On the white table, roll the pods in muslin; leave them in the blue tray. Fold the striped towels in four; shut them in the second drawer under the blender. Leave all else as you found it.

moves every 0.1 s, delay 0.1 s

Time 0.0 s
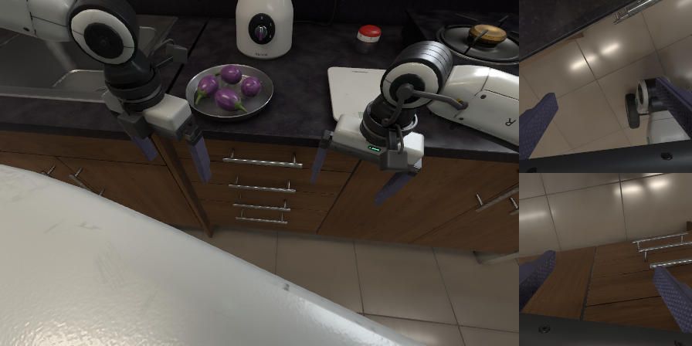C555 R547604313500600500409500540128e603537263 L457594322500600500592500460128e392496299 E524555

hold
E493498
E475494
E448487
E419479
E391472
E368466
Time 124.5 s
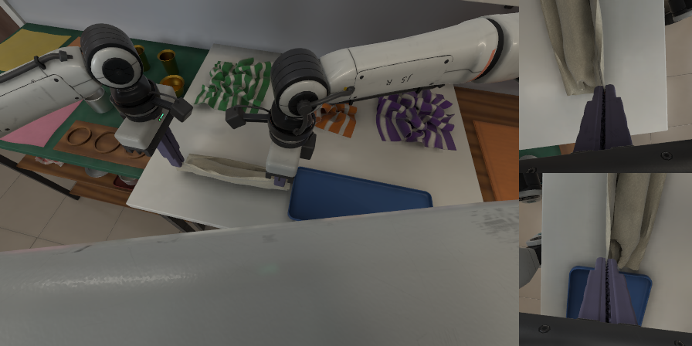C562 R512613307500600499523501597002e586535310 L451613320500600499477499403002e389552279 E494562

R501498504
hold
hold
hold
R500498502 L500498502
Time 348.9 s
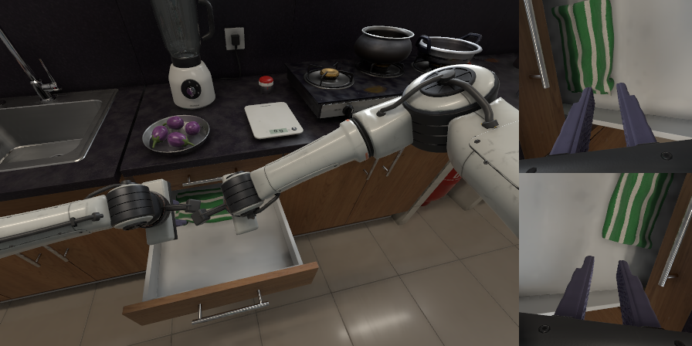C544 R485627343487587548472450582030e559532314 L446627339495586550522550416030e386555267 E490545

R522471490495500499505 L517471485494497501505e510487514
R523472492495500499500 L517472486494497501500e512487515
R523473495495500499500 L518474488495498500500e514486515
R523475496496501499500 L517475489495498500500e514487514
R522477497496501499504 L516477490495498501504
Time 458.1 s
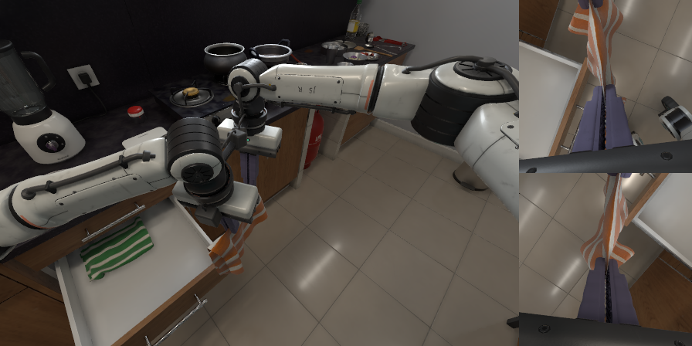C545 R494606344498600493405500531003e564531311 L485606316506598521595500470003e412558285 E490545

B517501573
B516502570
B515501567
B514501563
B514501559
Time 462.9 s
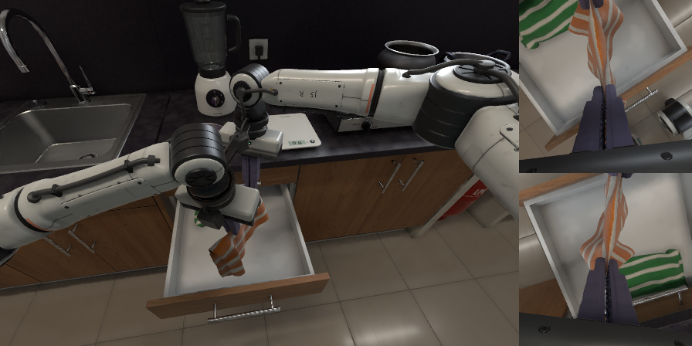C544 R494608344498600493405500531003e562531314 L485608316506598521595501470003e411558283 E490545

R500516500e500518500 L500517500e500517500
R500512500e500515500 L500513500e500515501
R500506500e500508500 Le501508502
hold
hold
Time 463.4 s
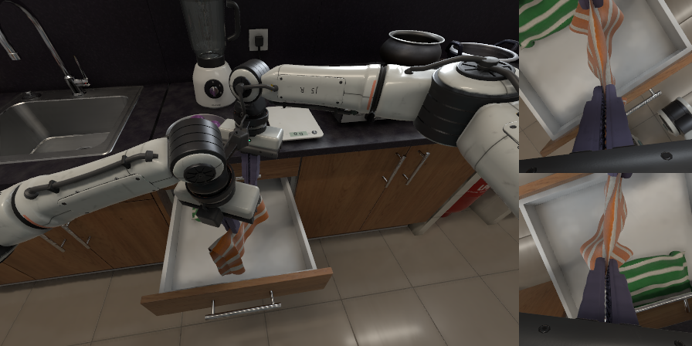C545 R494606344497600493405500531003e562531314 L485606316506598521595501470003e411558283 E490545

hold
hold
hold
R500500500
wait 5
R501502502500503501500 L498502503501504500500
R503504504501507501500 L496504507501508501500
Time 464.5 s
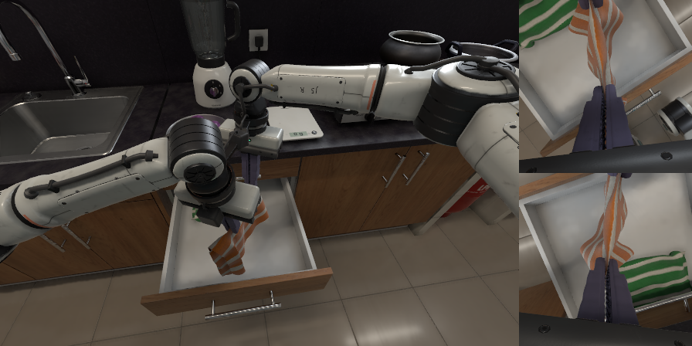C544 R494606344498600493405500531003e562531314 L485606316506598521595501470003e411558283 E490545

R504505506501509502500 L494505509501510502500
R504505506501511502500 L494505510501511502500
R505506506501512503500 L494506512501511502500
R505507507502512503500 L493507513502512503500
R505507507502513503500 L493507514503513504500
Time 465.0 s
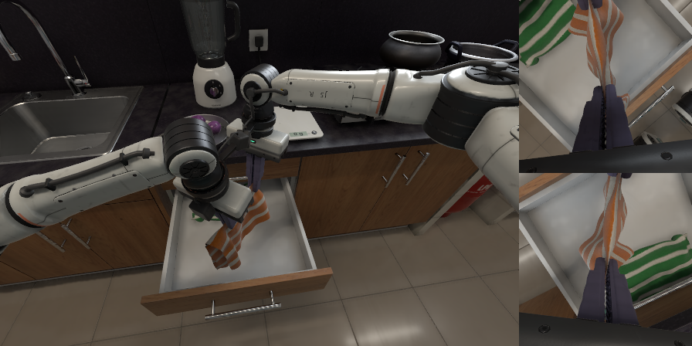C544 R496609347493600496412496548003e567533314 L483609321507597522588504452003e408558282 E490545

R504508506502514504500 L494507514503514504500
R504509506503514504500 L493509515503514504500
R505509507504514504500 L493510516504514504500
R504509507505514505500 L494510517505514504500
R503510507505514505500 L494510518505514504500
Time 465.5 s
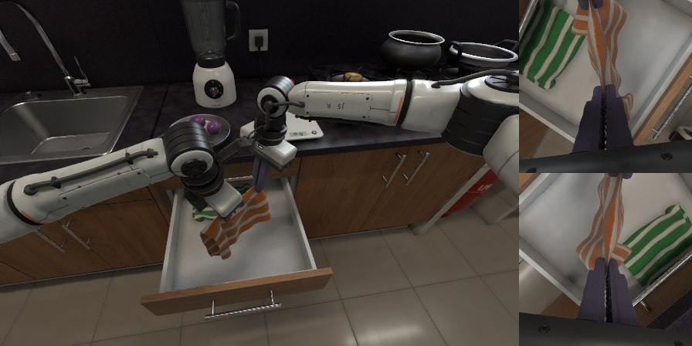C544 R499613351486599504429487569003e574535313 L479614330506597525571514431003e407557282 E490545

R503511508505514505500 L494510518505513505500
R503512508506513504500 L494511518506513505500
R503513507508513504500 L496512517508514504500
R503512506509513505500 L496513517509513504500
R502512506509513505500 L496512517510512505500
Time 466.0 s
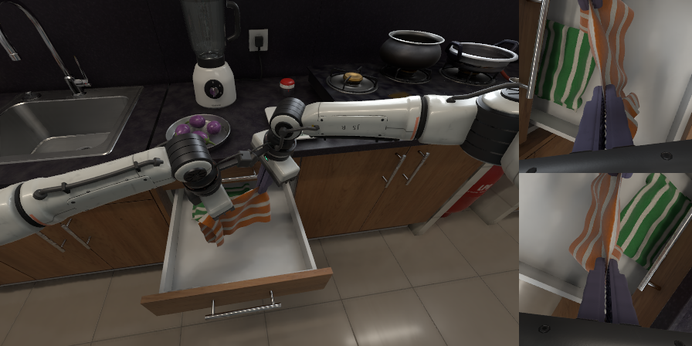C544 R501620355480596520450472582003e581538311 L476620340506594535549528417003e405558281 E490545

R502513507509512505500 L496512517510512505500
R501513506510511504500 L497513517510511504500
R501513506511510504500 L497513516511510504500
R500513507511509504500 L497513515511509503500
R500512507510508503500e498513499 L498512514511507503500
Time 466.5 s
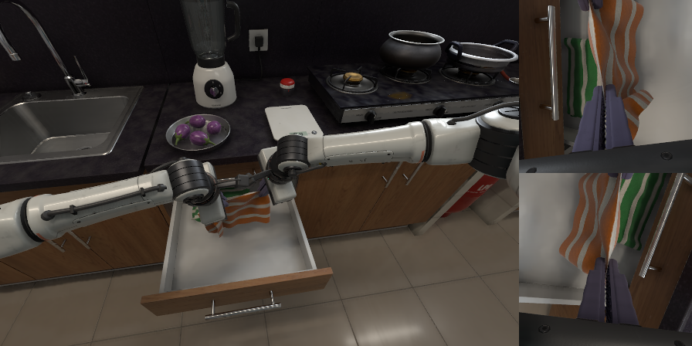C544 R502627358479588542472453584003e584543310 L474627349507586551527547416003e404561279 E490545

R499512507510507503500e494513500 L498512513510506503500
R499512507510506503500e495516499 L498512512510506502500
R499511507510505502500 L498511512510505502500
R499510507510504502500 L498511510509504502500
R499510507509503502500 L498510509509503501500
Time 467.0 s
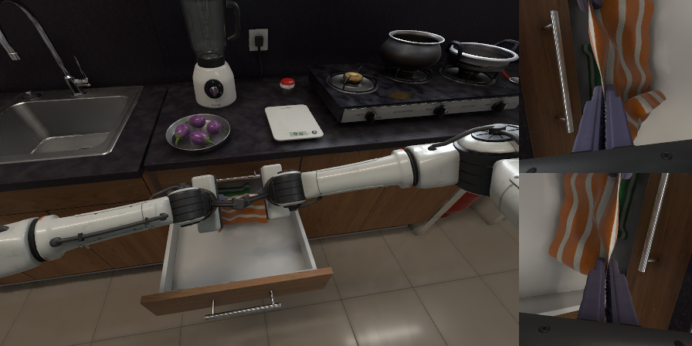C544 R501634362481577561485437576003e582551309 L473634356510575565515564424003e402566276 E490545

R498510505509502501500e491512499 L498509508509502501500
R496510502508502501500e480492507 L499508508508502501500
R499507504506502501500e473474512 L500507506506502501500
R502502505504501500500e482479508 L499505503504501501500
R503500502501501500500e493491503
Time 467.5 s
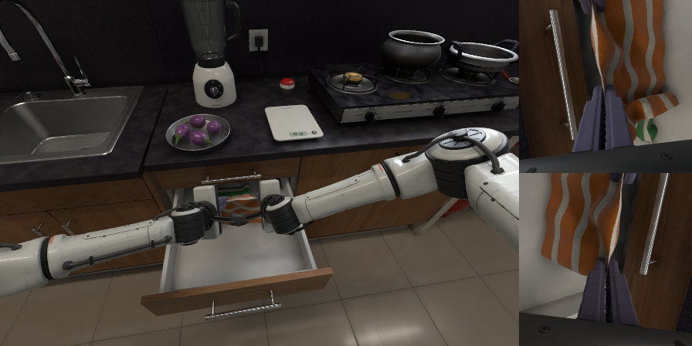C544 R500639365482566573490425566003e574551311 L472639361512565575510575434003e403572273 E490545

hold
hold
R499500500
hold
L500500499
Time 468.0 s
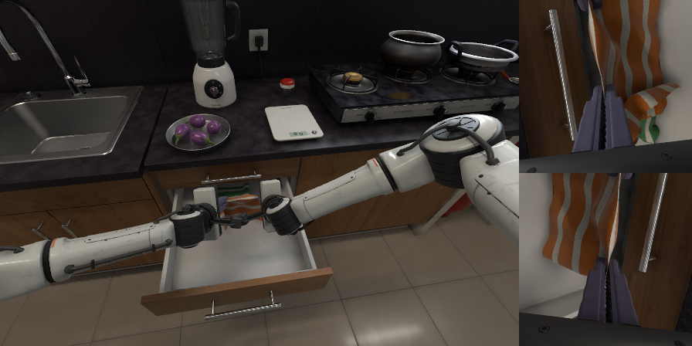C544 R501639365483566574491425565003e572549312 L472639361512564576509576435003e403572272 E490545

hold
hold
hold
hold
hold
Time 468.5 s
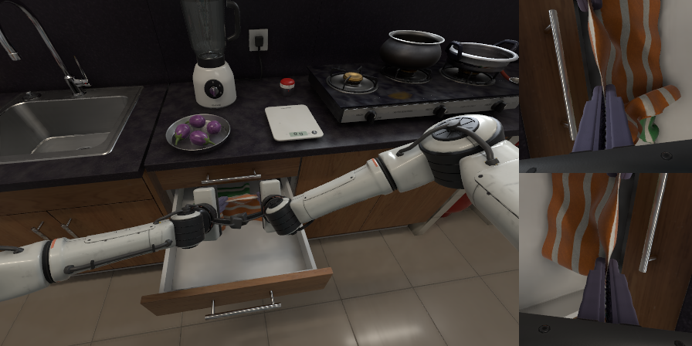C544 R501639365483566573491425565003e572549312 L472639361512564576509576435003e403572272 E490545

hold
hold
hold
R501503496499500500500 L501503496499500500500
R502507491e499500500 L501506491498500499500
R502509488498500500500 L502509488497500499500
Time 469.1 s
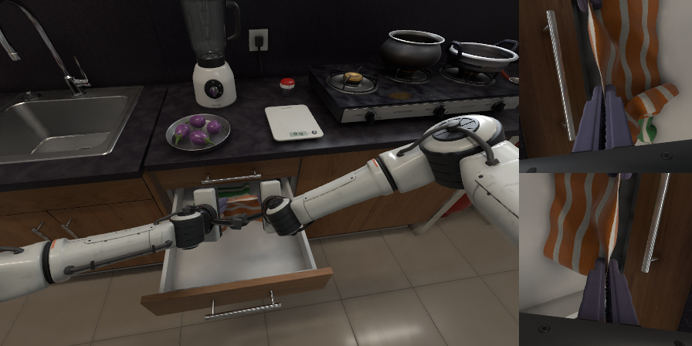C544 R501640364483566573491425566003e572549312 L472640360512565575510575434003e403573272 E490545

R502510488497500500500 L502510488497500500500
R503512487496500499500 L503512487497501500500e500500500
R503514485495500499500 L503513486496501499500e499500500
R502514484494500499500 L502514485494500499500
R502515485493500499500 L502515484492500499500
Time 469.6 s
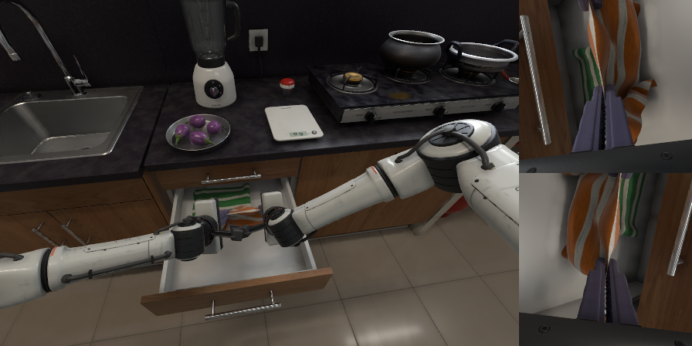C544 R502647356483572568490430571003e572551312 L473647352513570571510570429003e402574271 E490545

R502516485491500499500 L503515485491500499500
R503516485490500499500 L503516485490500499500
R502516484490500499500 L503516485490500499500
R503516484490500498500e495498501 L502515485489500499500
R502515485489500498500 L502515485489500498500
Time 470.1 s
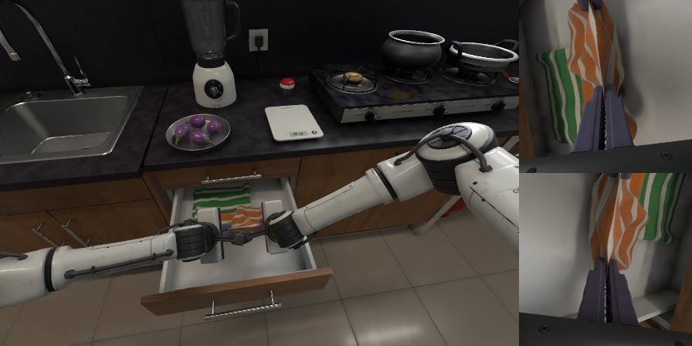C544 R503656348485583554488444582003e572552311 L475655344515581557512556418003e403574272 E490545

R502514487488500499500e500501500 L502515485489500498500
R502513487489500499500e504507498 L502514486489500499500
R503512488490500498500e500504499 L503512488489500499500
R502511488490500498500e497501500 L502511489490500498500
R502510490490500499500 L501510490491500498500
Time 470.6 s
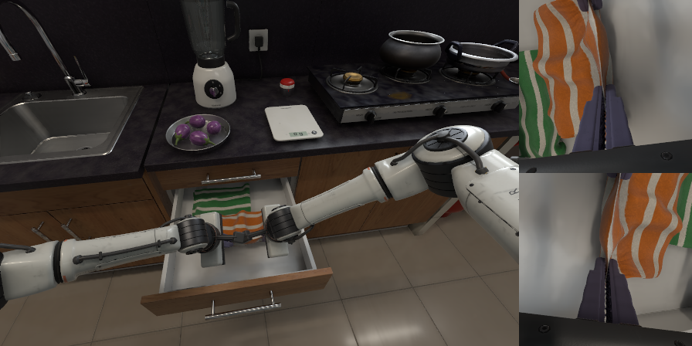C544 R505663340488592536487462592003e571553311 L476663336517590539513537408003e405573274 E490545

R502509491491500499500 L501508491491500499500
R501507493493500499500e499504499 L501507493492500499500
R500504496496500499500
hold
L500500499
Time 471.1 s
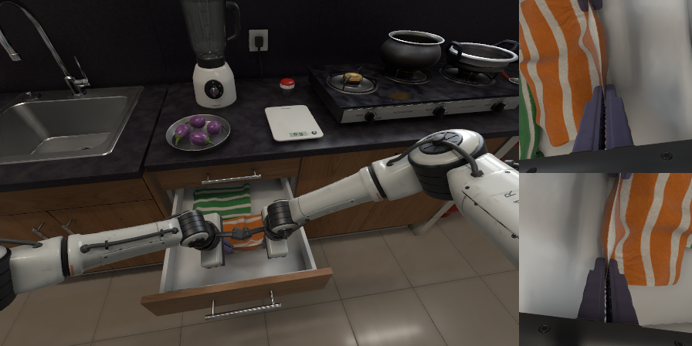C544 R505667337489596524486474596003e570554311 L476667333519594528514526404003e407573275 E490545

hold
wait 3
R500500499
hold
R501500500
hold
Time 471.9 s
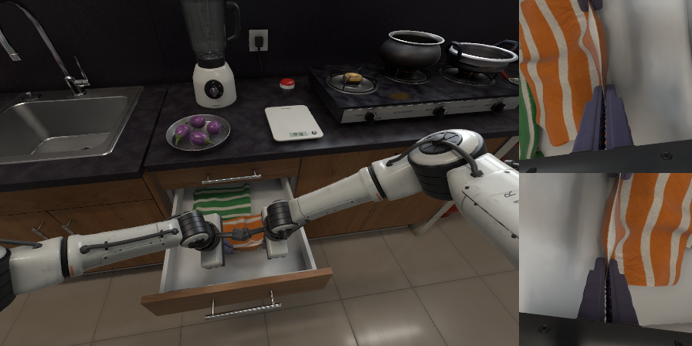C544 R505667337489596525486474596003e570554311 L476667332519594528514526404003e407573275 E490545

hold
hold
R503500498499500500500 L504500499499500500500
R507500496498500500500 L508500497498500501500
R511500495497500500500 L510500495498500501500
R512501494497500499500 L512501494497500500500
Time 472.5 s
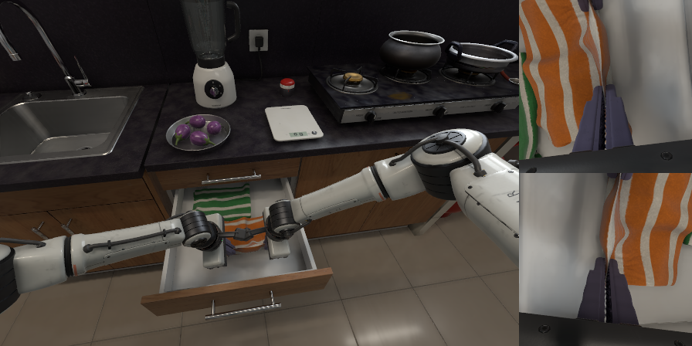C544 R507667336489597523486475596003e571554311 L478667332519595527514524404003e408573275 E490545

R513501493497500499500 L513501492497501499500
R514501492496500499500 L514501492497501499500
R514501490496500500500 L515501490496500499500
R514501490496500499500 L514501490496500500500
R513501490496500499500e514502496 L513501489496500500500
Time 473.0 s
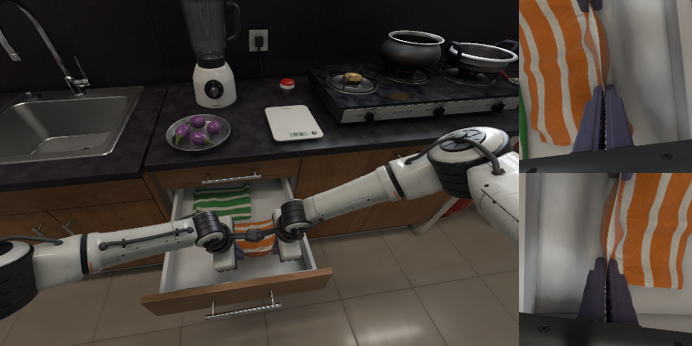C544 R514667331490598517486482597003e577553310 L485667328520596521514519403003e413574277 E490545

R513501489496500499500e517506494 L512501489496500499500
R511501489497500500500 L511502489497500499500
R509501490497500500500 L510501490497500499500
R508501491497500499500 L508501491497500500500
R507501492 L506501493498500500500
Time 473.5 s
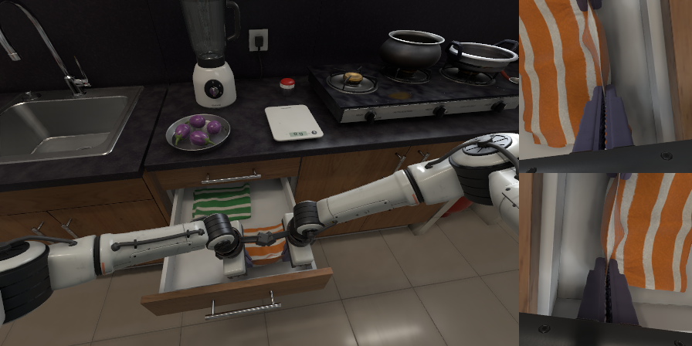C544 R521668326491599511486488598003e584554308 L492668322521597515514512402003e417575278 E490545

R504501496499500500500 L503501496499500500500
hold
hold
R500501500500500500510 L500500500500500500510
R500501500500500500509 L500500500500500500509
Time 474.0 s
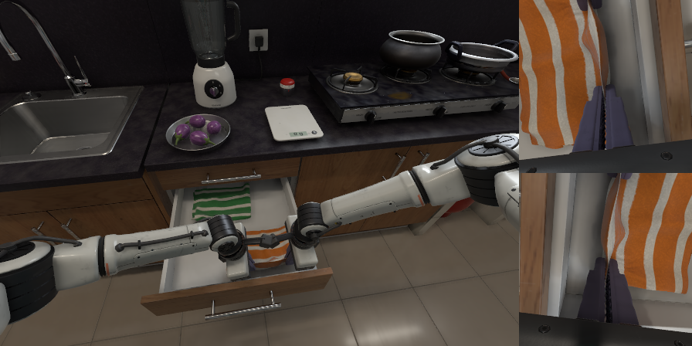C544 R522668324491599509486489598003e586553307 L494668320521597513514510402003e418576278 E490545

hold
hold
hold
hold
hold
hold
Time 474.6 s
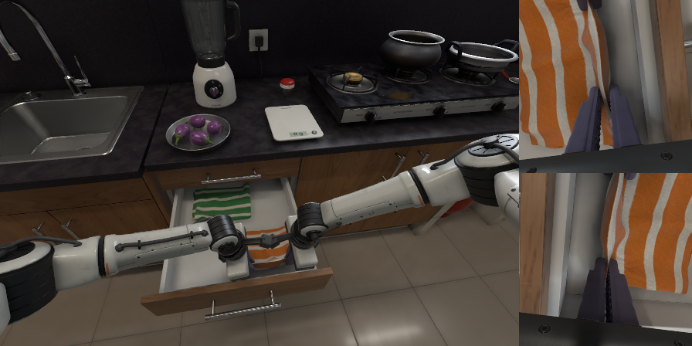C544 R522668324491599509486489598003e586554307 L494668320521597513514510402012e418576278 E490545

R500500500
hold
R500499500500500500520 L500499500500500500520
R500498500 L500498500
R500497500 L500497500e499495503
R500497500
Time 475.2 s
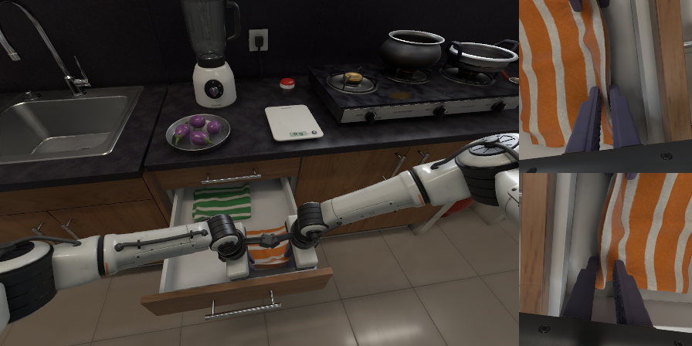C544 R523667324491599509485490598030e586553307 L494667320521597513514510402018e418576278 E490545

R500498500 L500498500
R500495500 L500495500
R500491500 L500491500
R499487500 L500487500
R500484500 L500484500
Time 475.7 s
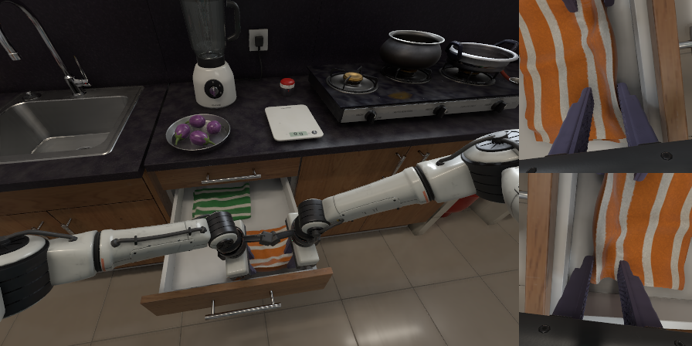C544 R523664324491599509485489598032e587552307 L494664320521597513514510402032e417574279 E490545

R500483500 L500483500
R500482500 L500482500
R500483500 L500482501
R500484500 L500484500
R500486500 L500486500
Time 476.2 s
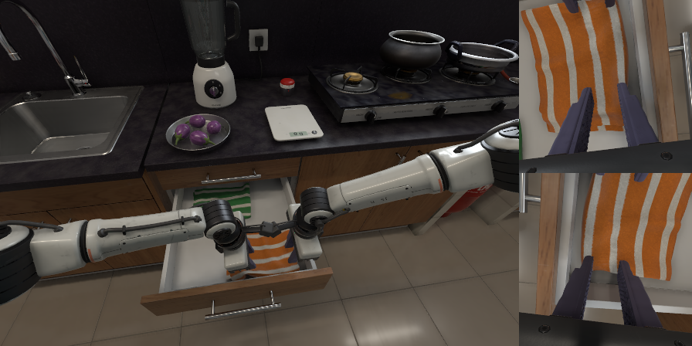C544 R522654324491599509486489598032e590546307 L494654320521597513514511402032e414569280 E490545

R500489500 L500489500
R500494500 L500494500
hold
L500500500
hold
R500499500 L500499500
R500491500e499492501 L500492500500499501500
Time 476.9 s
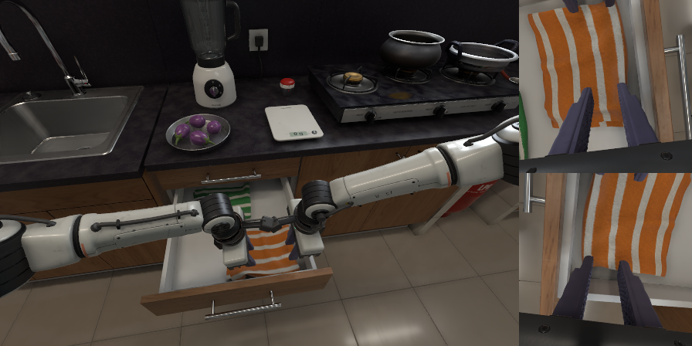C544 R522650324491599509486490598032e591544307 L494650320521597513514510402032e413567281 E490545

R500482501501499500500 L500484501501498501500
R500477502502498500500 L500479502501498501500
R499474502502498500503 L499477502501498502503
R499472503502497500500 L500474502501497503500
R500471504503496500500 L500472502502496503500
